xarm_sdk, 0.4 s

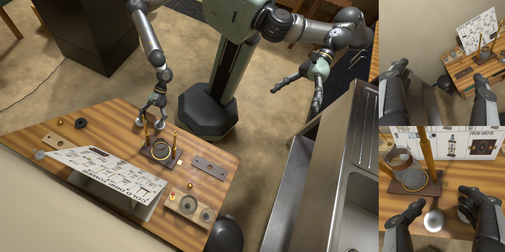R 664 77 93, 65 30 -70, 43 -90 2, 66, tips 0 -42 145, 23 41 146, 0 41 146, -23 41 147. L 369 497 470, 87 11 -48, -10 -91 -39, 126, tips 0 76 145, 23 -74 147, 0 -74 147, -23 -74 147. Base. Camera 949 507 1039, -38 -27 -89, -71 70 9
right.set_servo_cartesian([664.2, 76.7, 93.4, 178.1, -45.5, 27.1])
right.set_gripper_position(442)
right.move_thumb(0.0, -42.3, 144.7)
right.move_index(23.0, 40.9, 146.3)
right.move_middle(0.0, 40.9, 146.2)
right.move_ring(-23.0, 41.0, 146.7)
left.set_servo_cartesian([369.2, 496.7, 470.1, -140.6, -51.7, -38.9])
left.set_gripper_position(850)
left.move_thumb(0.0, 75.8, 144.9)
left.move_index(23.0, -74.1, 146.5)
left.move_middle(0.0, -74.1, 146.5)
left.move_ring(-23.0, -74.1, 146.5)
base.move(0.0, 0.0, 0.0)

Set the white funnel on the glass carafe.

right.set_servo_cartesian([669.5, 38.5, 78.1, 180.0, -40.4, 30.0])
right.set_gripper_position(440)
right.move_thumb(0.0, -41.3, 144.9)
right.move_index(23.0, 40.6, 146.2)
right.move_middle(0.0, 41.0, 146.1)
right.move_ring(-23.0, 41.2, 146.7)
left.set_servo_cartesian([369.2, 497.6, 469.8, -140.5, -51.7, -38.9])
